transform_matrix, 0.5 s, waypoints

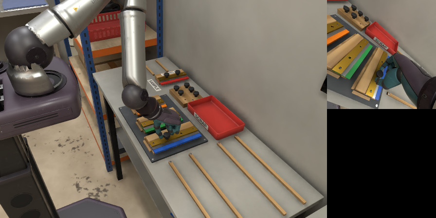R 405 -115 905, 0 0 -100, 100 0 0, 16, tips 16 26 125, 15 67 125, 7 45 69, -10 42 62, -21 41 56. Base. Camera 76 -731 1552, 36 71 -61, 89 -46 0
matrix: -0.002 1.000 -0.001 0.405 1.000 0.002 0.000 -0.115 0.000 -0.001 -1.000 0.905; gripper: 0.016; thumb: 0.016 0.026 0.125; index: 0.015 0.067 0.125; middle: 0.007 0.045 0.069; ring: -0.010 0.042 0.062; little: -0.021 0.041 0.056
base: 0.000 0.000 0.000

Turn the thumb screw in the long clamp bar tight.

matrix: -0.001 1.000 -0.001 0.405 1.000 0.001 0.000 -0.116 0.000 -0.001 -1.000 0.905; gripper: 0.002; thumb: 0.001 0.036 0.124; index: 0.029 0.057 0.125; middle: 0.007 0.045 0.068
